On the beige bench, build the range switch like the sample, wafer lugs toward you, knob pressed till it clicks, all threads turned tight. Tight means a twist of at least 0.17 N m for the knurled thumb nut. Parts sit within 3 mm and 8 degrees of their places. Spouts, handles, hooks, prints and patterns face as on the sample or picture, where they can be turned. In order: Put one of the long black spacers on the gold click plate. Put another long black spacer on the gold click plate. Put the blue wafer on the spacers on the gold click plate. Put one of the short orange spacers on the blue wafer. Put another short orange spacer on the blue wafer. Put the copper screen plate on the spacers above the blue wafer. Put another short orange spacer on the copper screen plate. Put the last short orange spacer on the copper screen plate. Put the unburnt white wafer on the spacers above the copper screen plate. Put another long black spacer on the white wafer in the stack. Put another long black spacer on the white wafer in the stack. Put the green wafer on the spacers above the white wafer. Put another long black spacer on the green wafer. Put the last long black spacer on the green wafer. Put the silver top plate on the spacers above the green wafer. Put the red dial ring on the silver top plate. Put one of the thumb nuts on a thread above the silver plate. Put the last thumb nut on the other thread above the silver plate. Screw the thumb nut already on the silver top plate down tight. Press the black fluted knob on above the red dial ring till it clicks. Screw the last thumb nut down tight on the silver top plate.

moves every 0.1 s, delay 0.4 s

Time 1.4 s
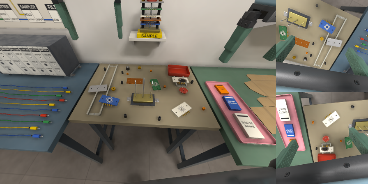C548 R566530306501600500400501491110e618484250 L471524324500600500400500491110e417491275 E495548

hold
B505500496
B518498485
B534497472
B546495463
B551495460
B546495464
B533497473
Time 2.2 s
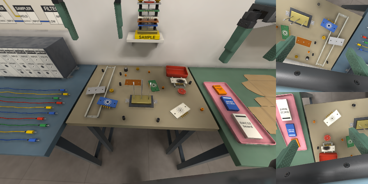C548 R566530306501600500400501491110e618484251 L471523324500600501400500491110e417492276 E495548

B516498487
hold
hold
hold
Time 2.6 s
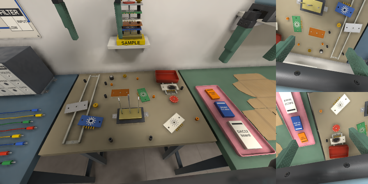C548 R566531306501600499400501491110e617484248 L471524324500600500400500491110e417491271 E495548

hold
hold
hold
hold
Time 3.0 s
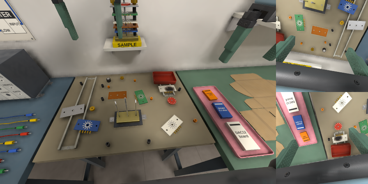C548 R566530306501600500400501491110e618484251 L471524324500600500400500491110e417492275 E495548

hold
hold
hold
hold
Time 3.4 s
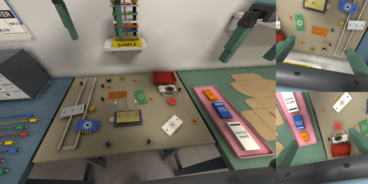C548 R566530306501600500400501491110e618484250 L471524324500600500400500491110e417491275 E495548

L499500502501500500500
L498501505503500499500
L497501507505500498500
L496501510506500498500
L495501513507500497500
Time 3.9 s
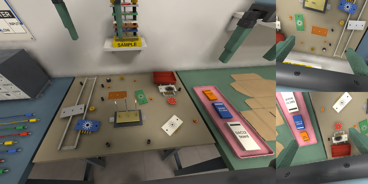C548 R566530306501600500400501491110e618484250 L471524324500600500400500491110e417491275 E495548

L495501515509499497500
L493500518512499496500
L492498520513500496500
L490497521515501495500
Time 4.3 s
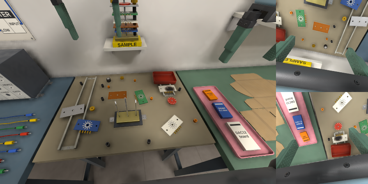C548 R566530306501600500400501491110e618484250 L470524328502600508400503491110e414492274 E495548

L490495523517501495500
L489492524518502495500
L489489524519503495500
L488487524521503495500
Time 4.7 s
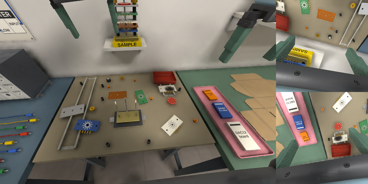C548 R566530306501600500400501491110e618484250 L467524336508597525401510492110e407494272 E495548

L487484523523504495500
L487479520524505495500
L488474516526506495500
L489471512527507496500
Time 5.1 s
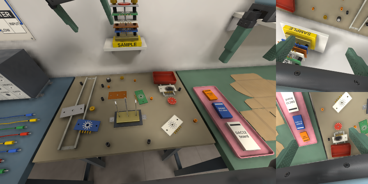C548 R566530306501600500400501491110e618484250 L462520346516585550402519499110e398497269 E495548

L489468506528509497500
L490465500529510498500e473513480
L492462494531510500500e475512479
L495461488532511502500e478513481
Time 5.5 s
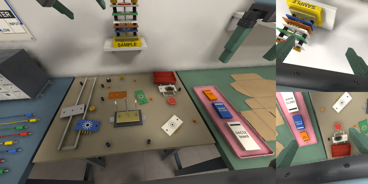C548 R566530306501600500400501491110e618484250 L457511354526560575404523515110e386503264 E495548

L499462484532511505500e481513483
L503465482532511509500e486508485
L507470481531511512500e489507488
L511476478529510514500e493504491
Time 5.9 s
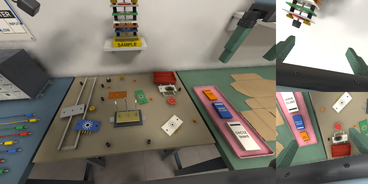C548 R566530306501600500400501491110e618484250 L453498354537528588407515534110e378507257 E495548

L513482476528510516500e493504491
L516488472528511518500e494504492
L517496471526511520500e495503493
L518504469525512521500e494505493
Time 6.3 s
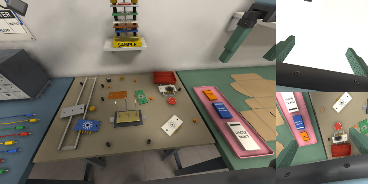C548 R566530306501600500400501491110e618484250 L454483346551492586415483549110e372511251 E495548

L518511468524512522500
L517520468522512524500
L515526468521511525500e495503492
L511533471520511526500e495505493
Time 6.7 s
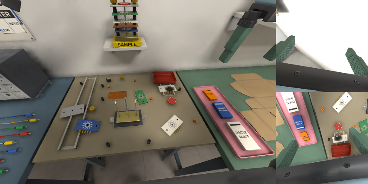C548 R566530306501600500400501491110e618484250 L462478333570476567436438545110e368513247 E495548

L507540474518511527500e495505493
L503544477517510528500e495504492
L499547481515509528500e496503493
L493549484513508528500e496502492
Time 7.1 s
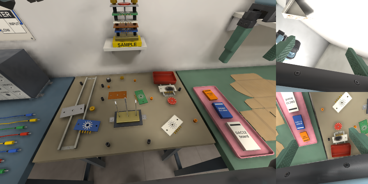C548 R566530306501600500400501491110e618484250 L469487319587487547471408528110e366514243 E495548

L488549488512506529500e496503493
L484548491511505529500e496504494
L479547495510505528500
L475545497509504527500
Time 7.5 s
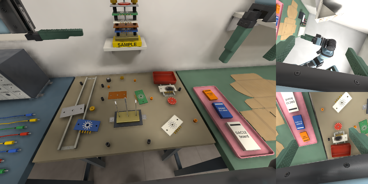C548 R566530306501600500400501491110e618484250 L469506310593515533514401506110e364516240 E495548

L472541499508502526500
L469537501507501526500e497503494
L468534502506501525500e497505496
L467529504506500523500
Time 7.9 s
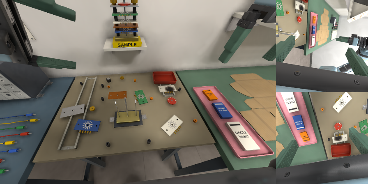C548 R566531306501600500400501491110e618484250 L462527307583547531553416488110e362518237 E495548

L466525505505499522500
L467521504504498520500
L469517504504498519500
L470514504504498517500
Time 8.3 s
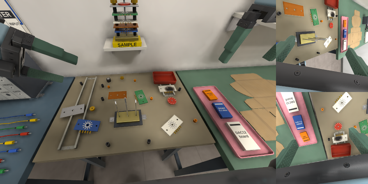C548 R566530306501600500400501491110e618484250 L448543307561570536579442479110e361519234 E495548

L471511504503498516500
L474509503503497514500
L477507502503497512500
L480505502502498510500
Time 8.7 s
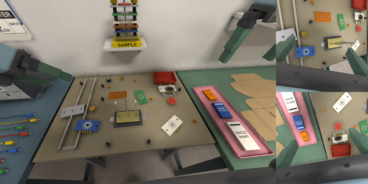C548 R566530306501600500400501491110e618484250 L434551309537582543593469478110e360520232 E495548

L483503502501498509500
L486502502501498508500
L490502501501498506500
L493501500501499503500
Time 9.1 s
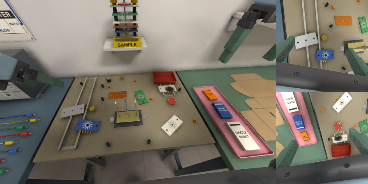C548 R566530306501600500400501491110e618484250 L423555310519586547598489481110e359521231 E495548

L496500500
L498500500500500501500
hold
hold
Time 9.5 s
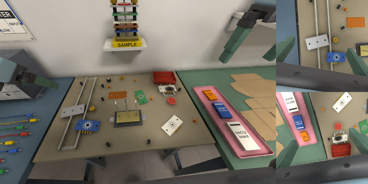C548 R566530306501600500400501491110e618484250 L418556311509587549599499483110e359521230 E495548

hold
hold
R501499501501500500500
R503499503503500500500
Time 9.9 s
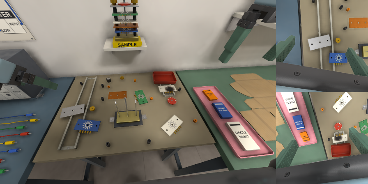C548 R566530306501600500400501491110e618484250 L417556311508587549599500484110e359521230 E495548

R504499504504499500500
R505498505505499499500e501498493
R507497507507499499500e501497490
R508496508508498499500e503498489
R510496508509498499500e504499489
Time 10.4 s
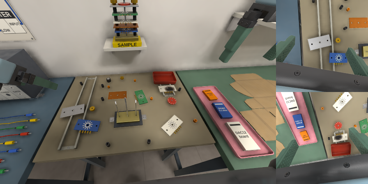C548 R567530307501600502400501491110e619484249 L417556311508587549599500484110e359521230 E495548

R511494510510497499500e505500487
R512493511512497498500e505500486
R513491512513497498500e505500484
R514490512514496497500e506500483
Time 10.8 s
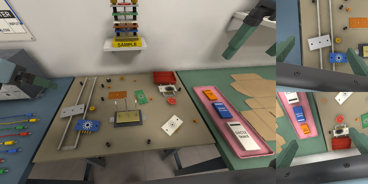C548 R570529310502599513401503489110e620483245 L417556311508587549599500483110e359521230 E495548

R516488512514495497500e507502482
R516486512515495496500e507503481
R517485512516494496500e507504479
R517482511517494495500e508504478
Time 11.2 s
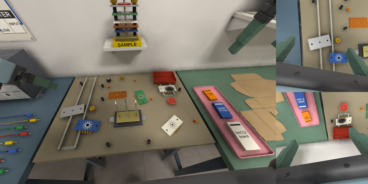C548 R575525315503595530401508485110e622483238 L417556311508587549599500483110e359521230 E495548

R517480511518493494500e508506478
R517479510519492493500e509508477
R516478508519491492500e509509477
R515476506520491491500e508510477
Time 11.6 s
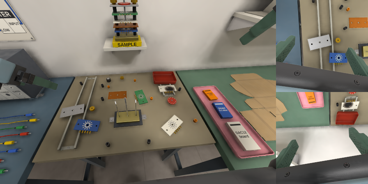C548 R581520320505587549403516480110e625484232 L417556311508587549599500483110e359521230 E495548

R513475504520491490500e509512477
R511474502520490489500e509514478
R508473500520489488500e509516479
R506474498520489487500e509518480
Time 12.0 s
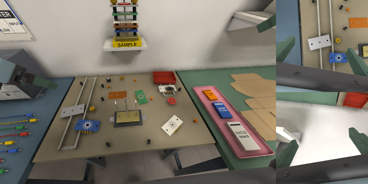C548 R589511324505570571408531476110e628488222 L417556311508587549599500483110e359521230 E495548

R503473495521489486500e509519480
R499473492521488486500e509521481
R495474489521487485500e509523483
R492476487522488484500e509524486
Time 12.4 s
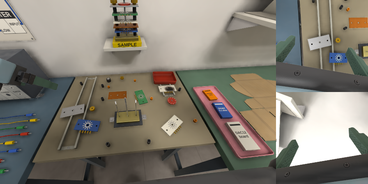C548 R594500325502545589419553475110e632494213 L417556311508587549599500483110e359521230 E495548

R490477487523488485500e510526490
R490478488523488488500e512530496
R490481490522487492500e513532503
R488485493521487494500e513532510
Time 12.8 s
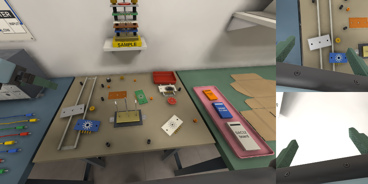C548 R593488321490512599439578484110e637505203 L417556311508587549599500483110e359521230 E495548

R485491495519486495500e511529515
R482496496516485495500e510528519
R477500495514484494500e509526521
R472504494513484492500e507522523
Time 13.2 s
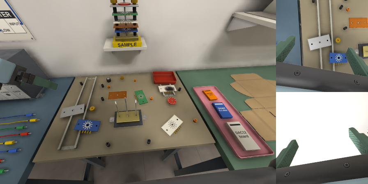C548 R590480317474486596453588500110e641515203 L417556311508587549599500483110e359521230 E495548

R467510493512484490500e505520526
R464514491511483488500e504518526
R461520490509483486500e502515528
R460524490508483484500e502512526
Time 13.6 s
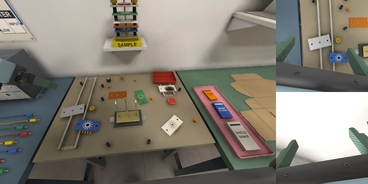C548 R582477314452466581459590513110e645527210 L417556311508587549599500483110e359521230 E495548

R459529490508484483500e500508529
R460534491507485481500e499505528
R462537490506485479500e497502527
R465541491505486478500e496501528
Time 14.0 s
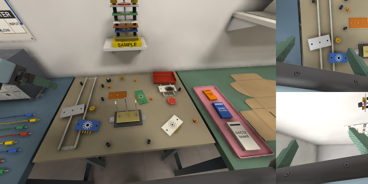C548 R567483311429465561471594520110e647535221 L417556311508587549599500484110e359521230 E495548

R469543493504488477500e495499527
R473544495504490476500e494495525 Le501498500
R478546497504492475500e494492523 Le501499500
R483546499504493474500e493492522
